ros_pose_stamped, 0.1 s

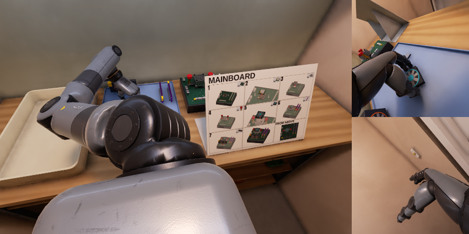R 513 -296 405, 79 61 -4, 61 -79 8, 96, tips 17 -13 122, 29 106 123, 6 107 125, -18 107 121. L -34 673 21, -1 0 -100, -86 51 1, 64, tips 17 -7 124, 27 -88 125, 6 -87 124, -13 -40 67. Head 79 49. Camera 65 77 578, 13 64 -75, 98 -19 0
right_pose: {position: {x: 0.5129, y: -0.2959, z: 0.4052}, orientation: {x: -0.674, y: -0.260, z: -0.662, w: 0.199}}
right_gripper: {position: 0.0960}
right_thumb: {thumb_x: 0.0168, thumb_y: -0.0127, thumb_z: 0.1219}
right_index: {index_x: 0.0291, index_y: 0.1059, index_z: 0.1235}
right_middle: {middle_x: 0.0056, middle_y: 0.1070, middle_z: 0.1246}
right_ring: {ring_x: -0.0180, ring_y: 0.1068, ring_z: 0.1211}
left_pose: {position: {x: -0.0344, y: 0.6725, z: 0.0211}, orientation: {x: 0.493, y: -0.870, z: -0.002, w: 0.002}}
left_gripper: {position: 0.0643}
left_thumb: {thumb_x: 0.0172, thumb_y: -0.0070, thumb_z: 0.1237}
left_index: {index_x: 0.0273, index_y: -0.0882, index_z: 0.1250}
left_middle: {middle_x: 0.0056, middle_y: -0.0874, middle_z: 0.1243}
left_ring: {ring_x: -0.0131, ring_y: -0.0401, ring_z: 0.0666}
head: {pan: 1.377, tilt: 0.855}

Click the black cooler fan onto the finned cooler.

right_pose: {position: {x: 0.5130, y: -0.2958, z: 0.4052}, orientation: {x: -0.674, y: -0.259, z: -0.663, w: 0.198}}
left_pose: {position: {x: -0.0344, y: 0.6727, z: 0.0198}, orientation: {x: 0.493, y: -0.870, z: -0.003, w: 0.002}}
left_gripper: {position: 0.0606}
left_thumb: {thumb_x: 0.0172, thumb_y: -0.0091, thumb_z: 0.1237}
left_index: {index_x: 0.0274, index_y: -0.0862, index_z: 0.1250}
left_middle: {middle_x: 0.0056, middle_y: -0.0839, middle_z: 0.1244}
left_ring: {ring_x: -0.0132, ring_y: -0.0402, ring_z: 0.0666}
head: {pan: 1.374, tilt: 0.856}
